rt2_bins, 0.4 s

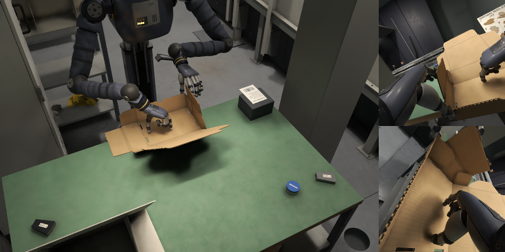R 524 -122 15, 29 -7 -95, 27 96 1, 53, tips 11 0 124, 13 92 125, 6 44 73, -10 41 65, -21 40 58. L 447 48 95, 55 -17 -82, -83 -15 -53, 96, tips 14 8 124, 21 -103 125, 4 -103 125, -12 -102 122, -28 -101 104. Base. Camera 1567 -479 1150, -63 30 -71, 43 90 0

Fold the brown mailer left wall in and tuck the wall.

0 128 128 128 128 128 128 123 128 128 128 128 128 128 128 128 128 128 128 128 128 128 128 142 119 127 143 128 94 23 128 130 127 128 128 128 128 129 128 128 128 128 128 128 128 128 128 128
